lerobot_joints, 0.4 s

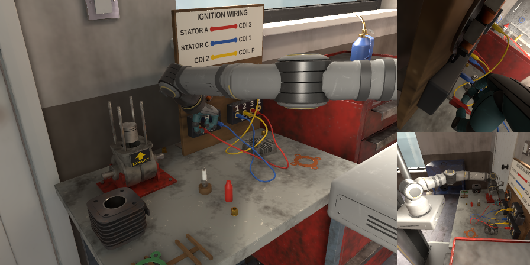R joints -51 89 -78 46 42 81 110, 595 134 84, 20 -3 -98, -8 -100 1, 1, tips 14 29 90, 16 47 92, 6 37 53. Torso joints 586. Base. Camera -74 629 440, 75 -53 -39, -59 -81 -5
{"j1.pos": -51.0, "j2.pos": 89.5, "j3.pos": -78.3, "j4.pos": 46.0, "j5.pos": 41.8, "j6.pos": 80.8, "j7.pos": 110.4, "grip.pos": 1, "thumb_x.pos": 13.9, "thumb_y.pos": 29.0, "thumb_z.pos": 89.7, "index_x.pos": 16.0, "index_y.pos": 47.3, "index_z.pos": 91.6, "middle_x.pos": 5.7, "middle_y.pos": 37.5, "middle_z.pos": 52.8, "t1.pos": 585.8, "forward.pos": 0.0, "left.pos": 0.0, "turn_left.pos": 0.0}

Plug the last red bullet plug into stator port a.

{"j1.pos": -49.1, "j2.pos": 89.6, "j3.pos": -78.2, "j4.pos": 43.2, "j5.pos": 41.9, "j6.pos": 81.5, "j7.pos": 111.1, "grip.pos": 0, "thumb_x.pos": 16.1, "thumb_y.pos": 43.1, "thumb_z.pos": 82.5, "index_x.pos": 18.4, "index_y.pos": 32.3, "index_z.pos": 81.4, "middle_x.pos": 5.7, "middle_y.pos": 37.5, "middle_z.pos": 52.8, "t1.pos": 585.8, "forward.pos": 0.0, "left.pos": 0.0, "turn_left.pos": 0.0}
